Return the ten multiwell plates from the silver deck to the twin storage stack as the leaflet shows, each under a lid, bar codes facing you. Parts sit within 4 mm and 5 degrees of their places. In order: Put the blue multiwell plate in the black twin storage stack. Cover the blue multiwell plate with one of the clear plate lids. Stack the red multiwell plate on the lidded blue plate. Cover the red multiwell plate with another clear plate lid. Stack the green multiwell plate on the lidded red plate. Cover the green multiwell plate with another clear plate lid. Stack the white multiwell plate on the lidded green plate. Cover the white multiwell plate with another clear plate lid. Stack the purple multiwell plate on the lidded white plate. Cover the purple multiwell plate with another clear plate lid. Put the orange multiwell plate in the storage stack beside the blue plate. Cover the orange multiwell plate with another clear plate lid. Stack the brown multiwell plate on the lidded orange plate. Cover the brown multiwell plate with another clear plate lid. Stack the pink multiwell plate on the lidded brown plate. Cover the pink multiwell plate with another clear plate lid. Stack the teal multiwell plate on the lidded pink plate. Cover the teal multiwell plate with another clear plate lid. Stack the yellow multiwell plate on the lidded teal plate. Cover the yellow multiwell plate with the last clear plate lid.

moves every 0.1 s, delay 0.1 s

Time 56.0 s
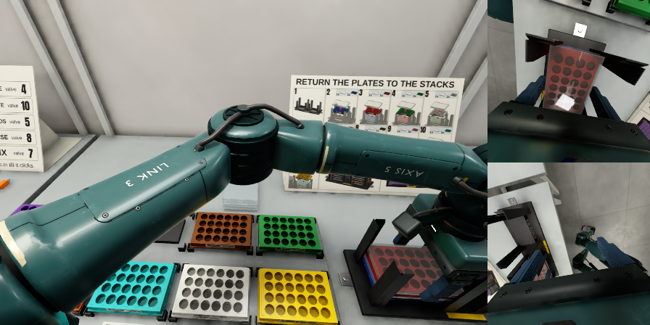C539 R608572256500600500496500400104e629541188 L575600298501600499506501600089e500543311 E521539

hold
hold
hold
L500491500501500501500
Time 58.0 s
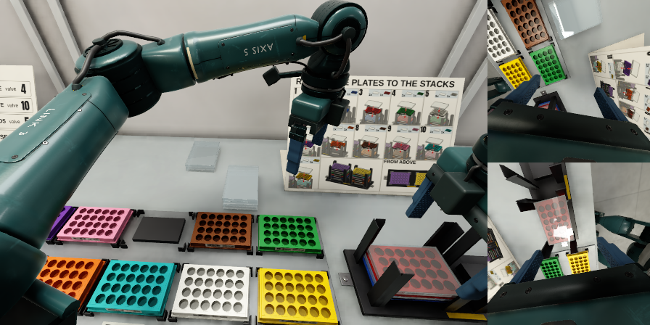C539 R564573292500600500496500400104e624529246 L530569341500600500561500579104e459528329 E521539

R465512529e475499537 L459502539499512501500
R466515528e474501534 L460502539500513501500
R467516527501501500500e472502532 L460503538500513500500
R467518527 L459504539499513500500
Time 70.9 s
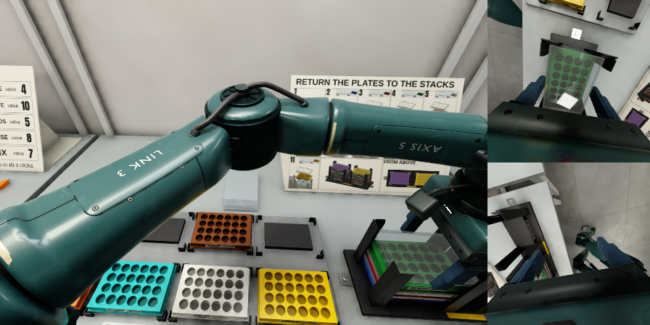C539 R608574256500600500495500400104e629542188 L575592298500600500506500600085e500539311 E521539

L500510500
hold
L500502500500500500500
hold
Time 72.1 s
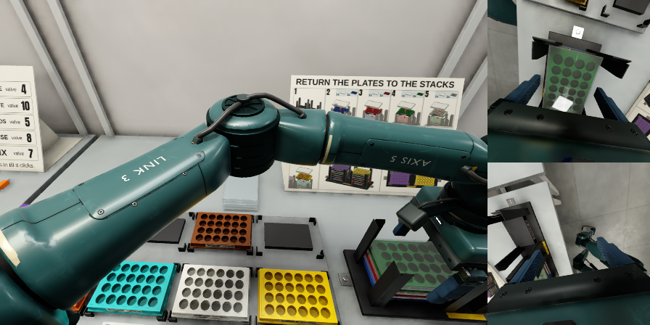C539 R608574256500600500495500400104e629542188 L574594298500600500506500600104e500539311 E521539

R489500506 L494467506500506500500
R478500512 L487462512500511500500
R464500520 L478461520500514500500
R455500525 L470465525500515500500
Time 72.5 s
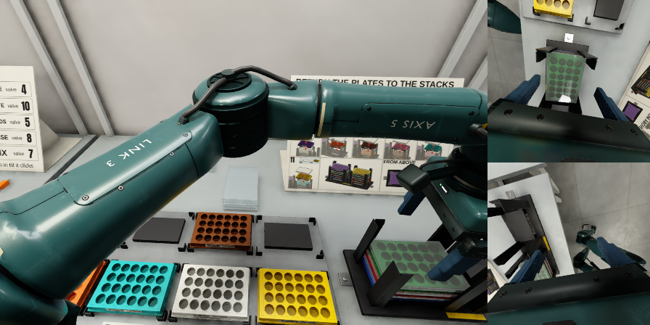C539 R602574259500600500495500400104e630541192 L571581302500600500517500599104e497534313 E521539

R450500528e506484557 L464473530499516501500
R450500528e500483562 L460482534499516501500
R450500528e494482564 L458489536499516501500
R449500528 L457493536500517501500
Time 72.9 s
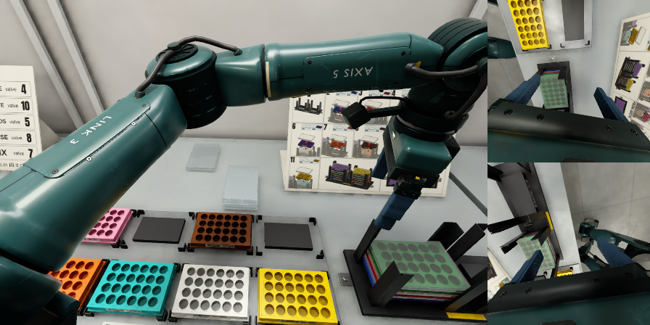C539 R581574271501600500495500400104e633534215 L555571315501600500540500592104e483528321 E521539

R450500528 L457495536500517501500
R450502527 L457497536499516501500
R449506525 L457499536499516501500e458497508
R448510522 L457500536499516500500e457493505
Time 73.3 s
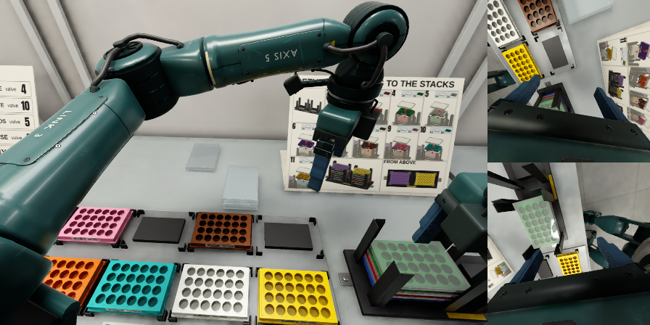C539 R560574282500600500495500400104e626529243 L537569331500600500561500580104e465529328 E521539

R448513516500500500500 L457499536499516500500
R447516511 L457500536499516501500
R446517508e460499542 L458501536500517501500
R446517507e457499538 L458502536500517500500
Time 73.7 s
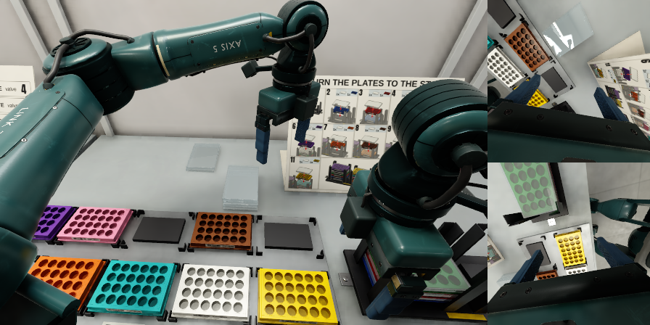C539 R538580288501600500495500400104e611527265 L519569346500600500578500563104e448528329 E521539

R446516507 L457502536499516500500
R446517507 L457503537499516500500
R447517507 L458503536499517500500
R447517507 L458504536500517500500
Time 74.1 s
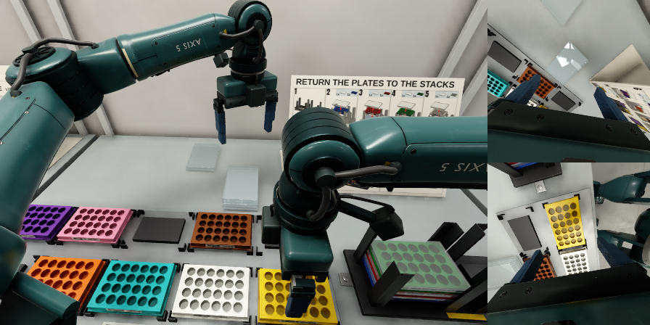C539 R512588291501600499495500400104e586529283 L499570364501600499592500539104e434531328 E521539

R449516507 L458505536500517501500
R453514506 L458506536500516501500
R465511505 L460505534500515500500
R477507504 L464505531500514500500
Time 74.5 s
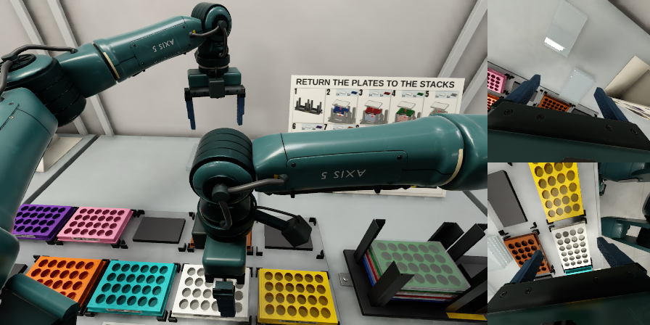C539 R494594293501600499495499400104e570532288 L483572377500600500598500520104e429533327 E521539

R487504503 L473504524500511500500
R492503502 L482503516500508500500
L489501510
L494500506500502501500
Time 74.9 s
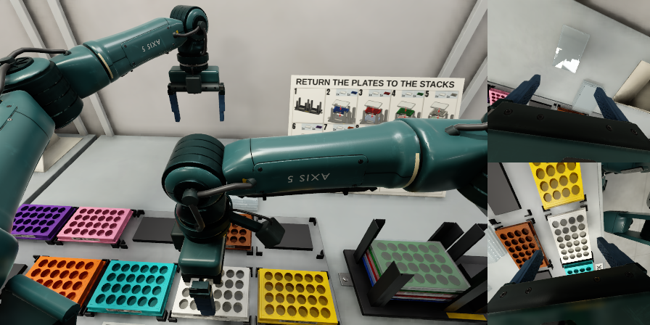C539 R489596295500600500495500400104e563533290 L471574387501600500600500505104e428534327 E521539

L498500502
hold
hold
hold
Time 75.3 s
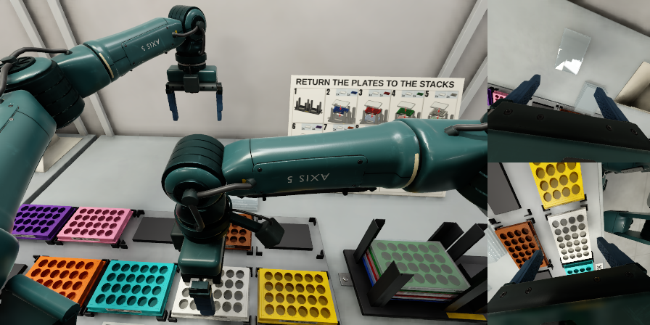C539 R489596295500600500495500400104e563533290 L471574387500600500600500504104e428533327 E521539

hold
R498511497
R497522495
R497526495
R498523497
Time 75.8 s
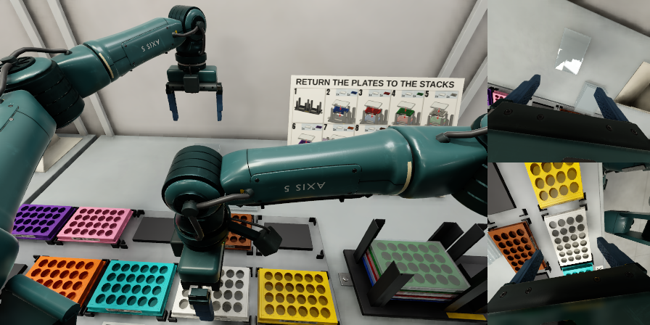C539 R488600294500600500495500400104e562535290 L471574387500600500600500504104e428533327 E521539

R499518498
R500512500
hold
hold
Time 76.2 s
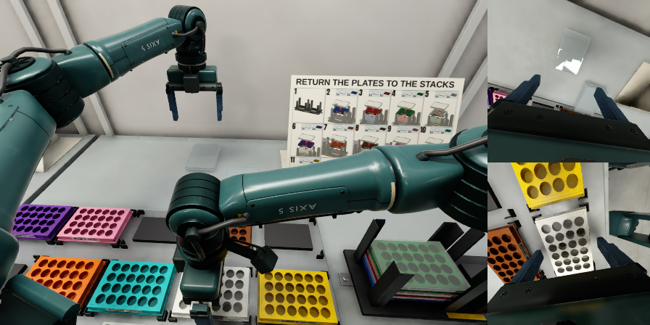C539 R488608293500600500495500400104e561539290 L471574387500600500600500504104e428533327 E521539

R500500500
hold
R500500500500500500466
hold
hold
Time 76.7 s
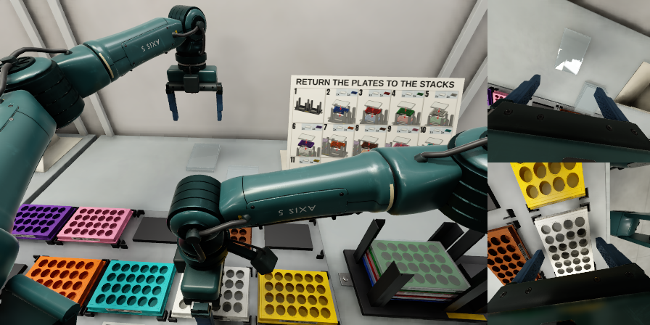C539 R488608293500600500495500400095e561539290 L471574387500600500600500504104e428533327 E521539

hold
hold
hold
R500498500 L500501501
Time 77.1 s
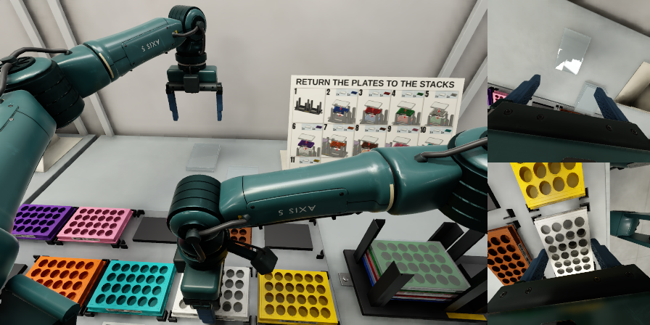C539 R488608293500600500495500400080e561539290 L471574387500600500600500504104e428533327 E521539

R501489500 L500509504500501499500
R503478500 L499519508500503499500
R514468501 L498532514500504500500
R527463502 L498540518500505500500
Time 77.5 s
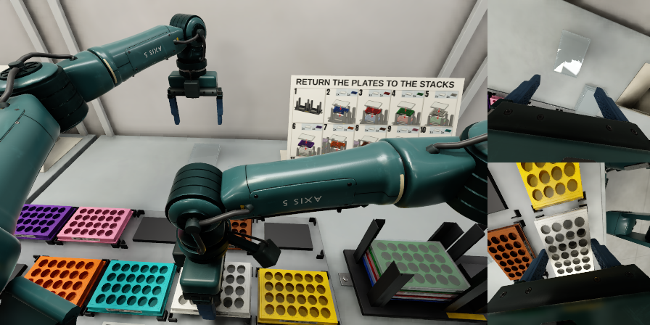C539 R490600293500600500495500400080e564535290 L471582391500600500600500501104e430537328 E521539

R539466503 L499540518500505500500
R545472503 L499534516501504500500
R548475503 L499524511501503500500
R549476503 L500516507
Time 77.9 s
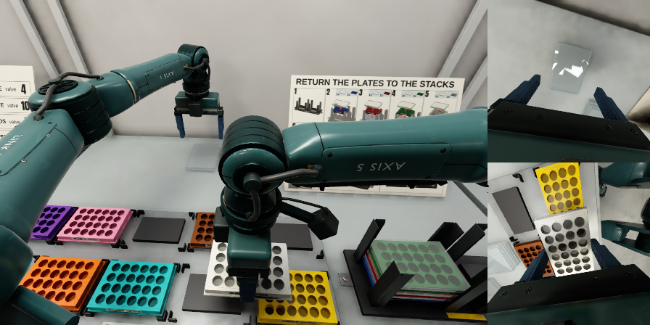C539 R508587294500600500495500400080e582529284 L470596397500600500600500495104e436543330 E521539

R550477503 L500509505
R550479503 L500506503
R551481504
R551483504
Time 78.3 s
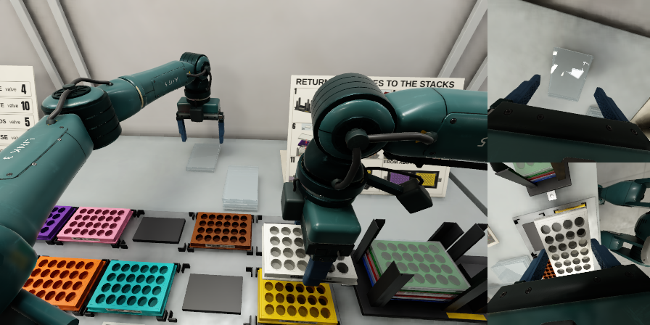C539 R526579295500600500495500400080e596527277 L470599399500600500600500495104e438544330 E521539

R552487504e538498467
R553491504e534499466
R554496504
R554500503
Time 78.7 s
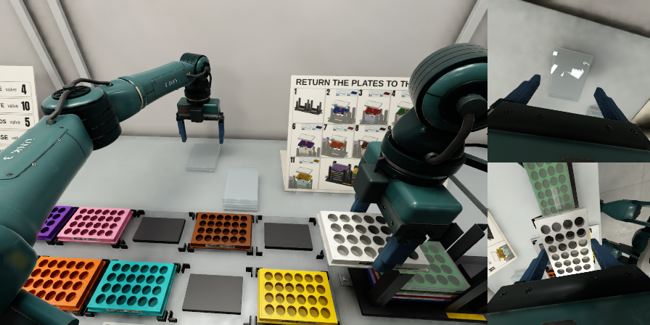C539 R551574297500600500495500400080e616527260 L470599399500600500600500495104e438544330 E521539

R550504503
R544506503
R533506503
R522504502
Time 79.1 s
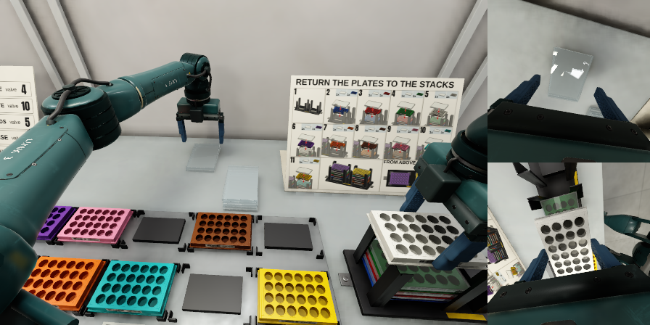C539 R568576298500600500495500400080e623530250 L470599399500600500600500495104e438544330 E521539

R512503501
R507502500
R503501500
hold
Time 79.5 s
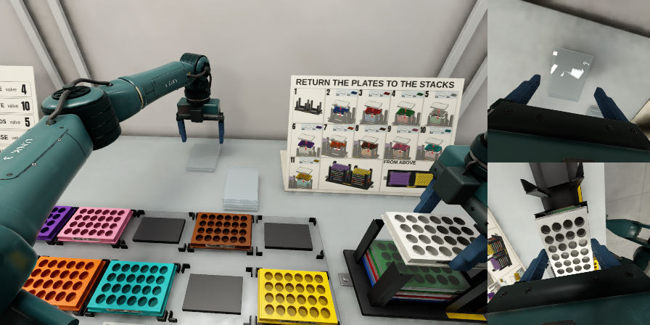C539 R573577298500600500495500400080e625532246 L470599399500600500600500495104e438544330 E521539

R500500500
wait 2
R500505500 L500505499
R500511500 L500511497
R500514500 L499517496
R500514501 L499519496
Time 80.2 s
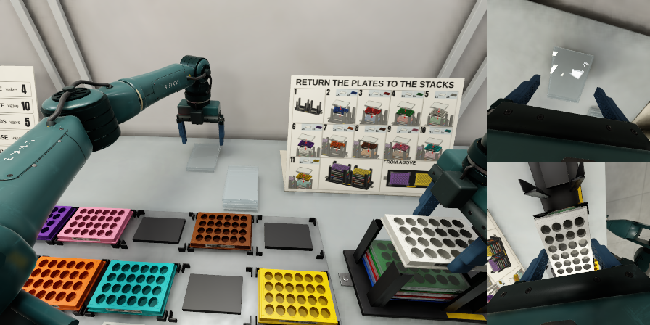C539 R574580298500600500495500400080e625533246 L470601398500600500600500495104e437545330 E521539

R500518500 L500518498
R500522500 L500515499
R500522500 L500511499
R500519500 L500509499
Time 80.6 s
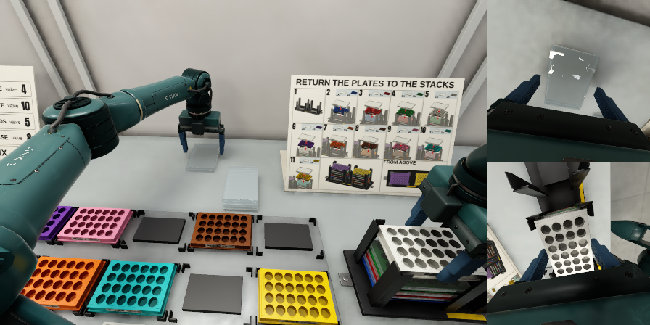C539 R573588298500600500495500400080e626538246 L470609397500600500600500495104e436549329 E521539

R500513500 L500507500
R501508500 L500505500
R500504500
hold
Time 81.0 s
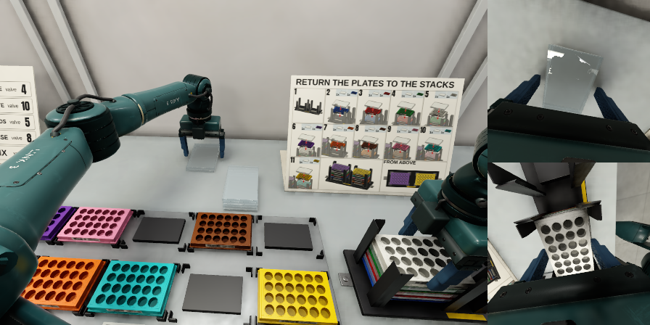C539 R574593298500600500495500400080e626539245 L470612397500600500600500495104e436550329 E521539

hold
R500501500500500500524 L500500500500500500472
hold
hold
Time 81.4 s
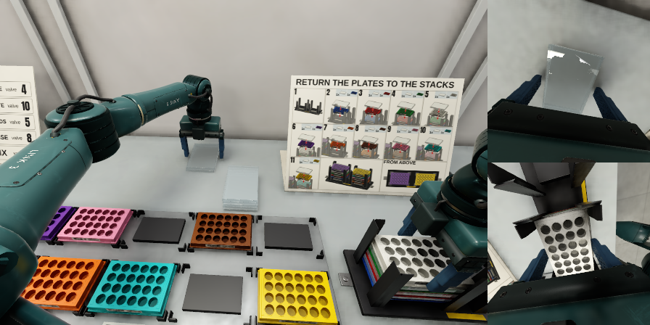C539 R574594298500600500495500400091e626540245 L470612397500600500600500495092e436550329 E521539

hold
hold
hold
R500494500e501494498 L500494500
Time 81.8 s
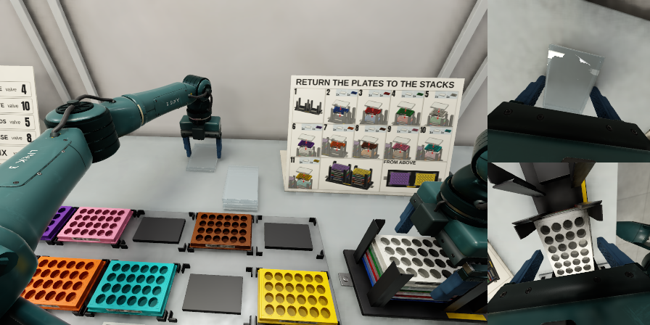C539 R574594298500600500495500400104e626540245 L470612397500600500600500495085e436550329 E521539

R500484499 L501483500
R505473493500501500500 L505473496500497500500
R514465483500503501500 L512470489500492500500
R522467472500505501500 L521472480500488500500
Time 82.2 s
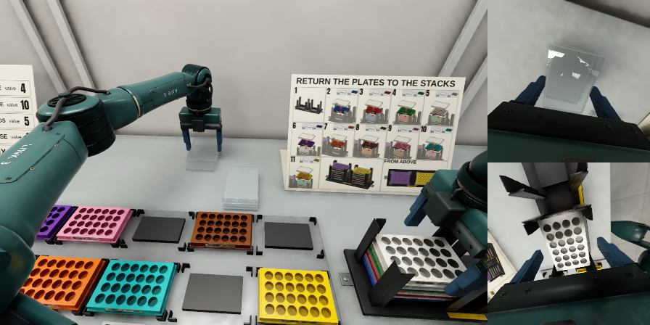C539 R576583295500600500493500400104e628535241 L472602395500600500600500500085e434546329 E521539

R528475464500506500500 L530476471500485500500e491487499
R531484460500506500500 L535480466500484501500
R533490459499505500500 L537482464500484501500
R533494458499505500500 L538483465500484500500
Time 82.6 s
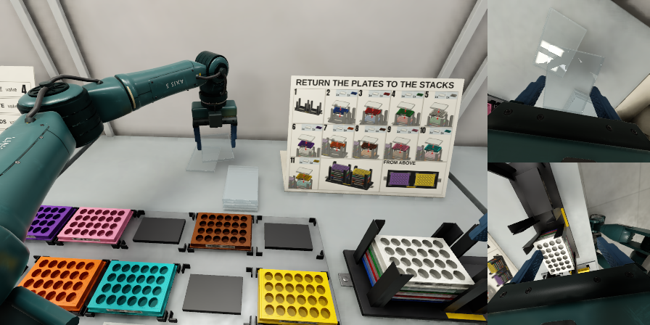C539 R587576281499600501485501401104e632534226 L484594383499600500598500519085e432542329 E521539

R534496458499506500500 L538483465500483499500
R534497457499506500500 L538483465500483499500
R534498458500506500500 L537482465500483500500
R532499460500505499500 L538483465500484500500
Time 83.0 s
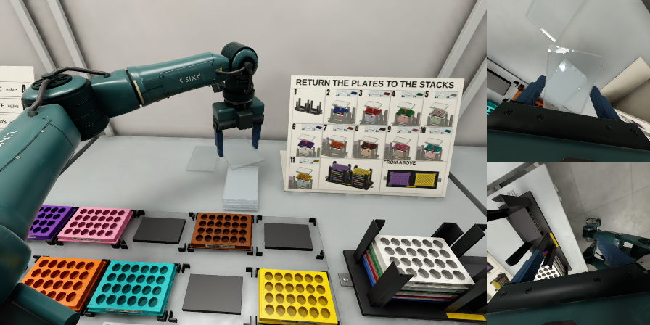C539 R603574261499600501476500403104e631540195 L502586366500600500589500545085e436539330 E521539

R530500463499505499500 L538483465501484500500
R524500470499504500500 L538484465501483500500
R517500479e490510477 L538485465500483500500e526487500
R511500487500501500500 L539487465500484500500e529488499
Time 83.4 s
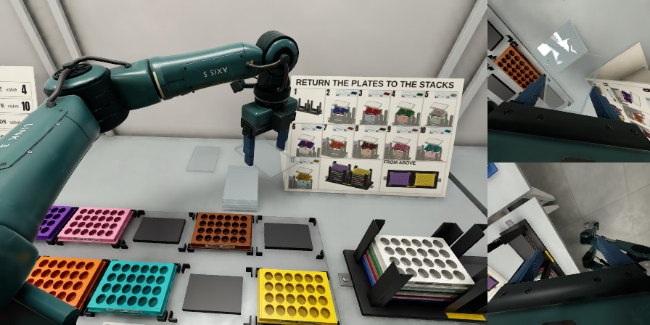C539 R613574248499600500471500404104e626544179 L518579351500600500576500565085e447535330 E521539

R506500492500501499500 L539489465500484500500
R503500496 L539491464501483499500
L539493463501483499500
R501500500 L540495463500484499500
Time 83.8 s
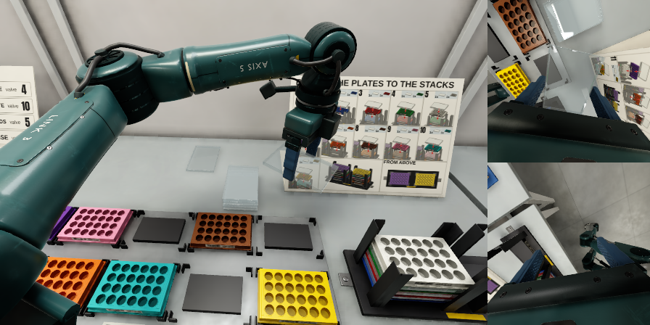C539 R614574246500600500470500405104e624545177 L535575336500600500558500581085e460531329 E521539

L540497464500484500500
L540499464501483500500
L540501463501483499500
L540503463501484499500
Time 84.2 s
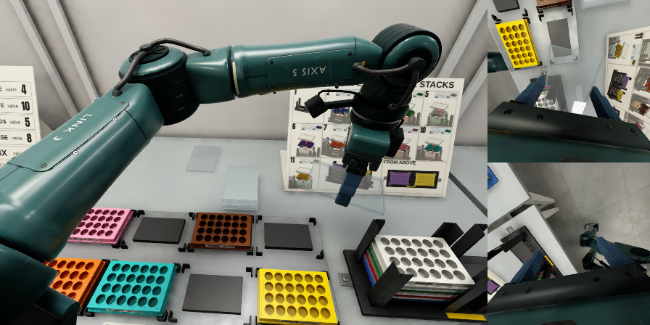C539 R615574246500600500470500405104e624545177 L550574322500600500540500592085e473530325 E521539

L540504464500484499500
L539504465500484499500
L536505467501485499500
L529505473501488500500
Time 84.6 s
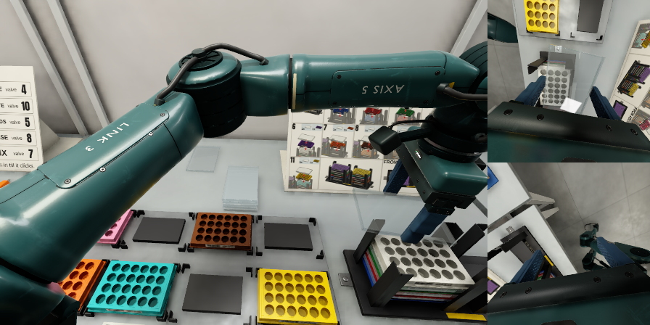C539 R615574246500600500470500405104e624545177 L566576306500600500517500599085e490529317 E521539

L520504481500492500500
L512503489500495499500
L507502493
L504501497
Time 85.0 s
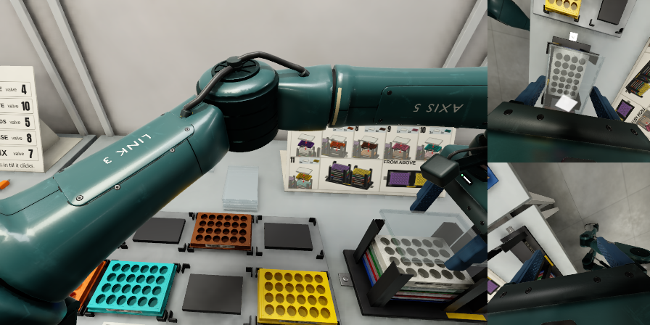C539 R615574246500600500470500405104e624545177 L574578299500600500506500600085e500530310 E521539

L502501499
L501501500500500500500
L500500500
hold
hold
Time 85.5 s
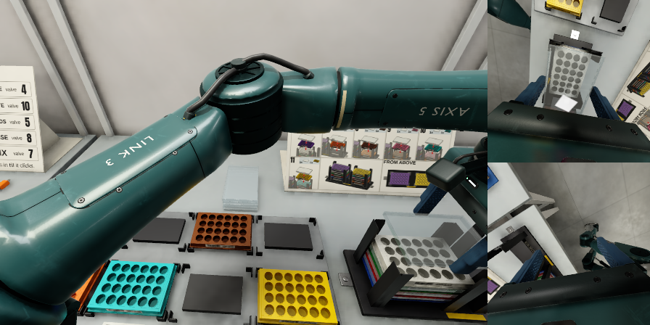C539 R615574246500600500470500405104e624545177 L575578298500600500506500600085e500530309 E521539

L499505500
L499510499
L500513499
L500513500
L500516500
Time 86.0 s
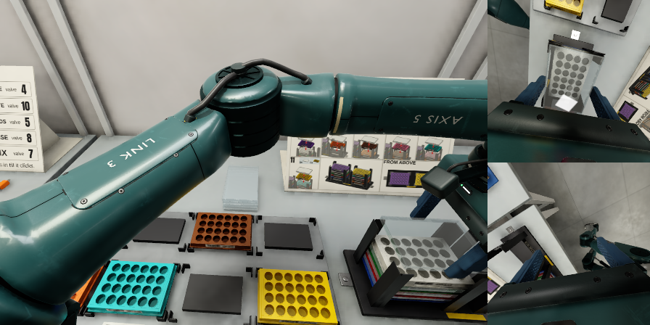C539 R615574246500600500470500405104e624545177 L575582298500600500506500600085e500532310 E521539

L500518500
L500518500
L500516500
L500512500
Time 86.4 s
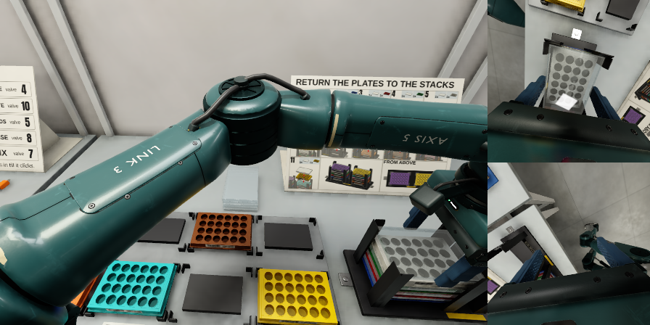C539 R615574246500600500470500405104e624545177 L575588298500600500506500600085e500535310 E521539

L500508500
hold
hold
L500501501
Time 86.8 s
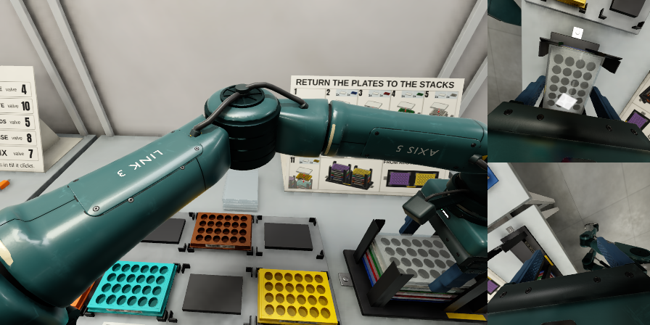C539 R615574246500600500470500405104e624545177 L575592298501600500506500600085e500537311 E521539

hold
L500501500500500501519
hold
L500501500
hold
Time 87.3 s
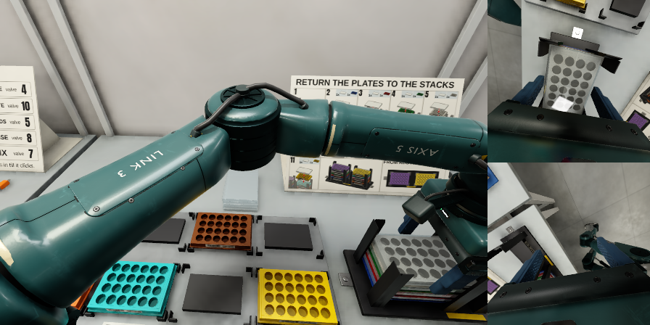C539 R615574246500600500470500405104e624545177 L575592298500600500506500600100e500537311 E521539

L500498500
L499487500
L496475501
L485465503
